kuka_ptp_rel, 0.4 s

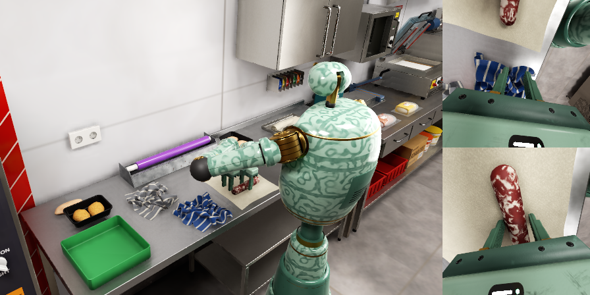R joints 46 2 -73 71 77 -105 7, 400 25 23, 0 0 -100, -100 0 0, 51. L joints 63 49 -87 117 96 -99 9, 355 202 118, 0 -1 -100, -100 -1 0, 32. Torso joints 549. Base. Camera -668 1193 1105, 64 -59 -48, -67 -74 3

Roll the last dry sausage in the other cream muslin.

R: PTP_REL {A1 1.60, A2 1.20, A3 0.74, A4 4.56, A5 4.08, A6 -5.17, A7 4.32}
L: PTP_REL {A1 -1.08, A2 -2.09, A3 -0.59, A4 -1.12, A5 -1.77, A6 0.55, A7 0.99}
